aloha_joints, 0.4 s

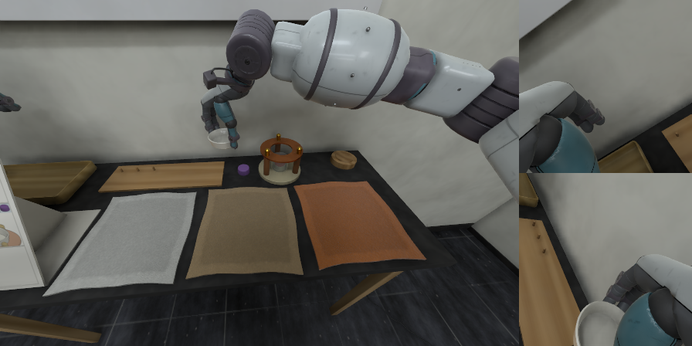R joints 131 33 -82 110 74 -69 40, 726 61 152, 0 0 -100, 77 64 0, 81, tips 22 7 153, 30 108 154, 6 108 155. L joints 79 69 0 105 71 -101 15, 659 557 259, 0 0 -100, -100 0 0, 119, tips 21 13 152, 30 -130 154, 6 -130 154. Torso joints 278. Base. Head -5 42. Camera 262 -7 414, 74 -6 -67, -9 -100 0
[1.387, 1.196, -0.003, 1.841, 1.236, -1.769, 0.258, 1.00, 0.021, 0.013, 0.152, 0.030, -0.130, 0.154, 0.006, -0.130, 0.154, 2.290, 0.583, -1.439, 1.912, 1.294, -1.205, 0.697, 0.68, 0.022, 0.007, 0.153, 0.030, 0.108, 0.154, 0.006, 0.108, 0.155, 0.278, 0.000, 0.000, 0.000, -0.087, 0.733]

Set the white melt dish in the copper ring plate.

[1.387, 1.196, -0.005, 1.840, 1.235, -1.770, 0.258, 1.00, 0.021, 0.013, 0.152, 0.030, -0.130, 0.154, 0.006, -0.130, 0.154, 2.294, 0.678, -1.425, 1.947, 1.342, -1.203, 0.633, 0.56, 0.022, 0.023, 0.153, 0.030, 0.097, 0.154, 0.006, 0.103, 0.154, 0.278, 0.000, 0.000, 0.000, -0.087, 0.733]
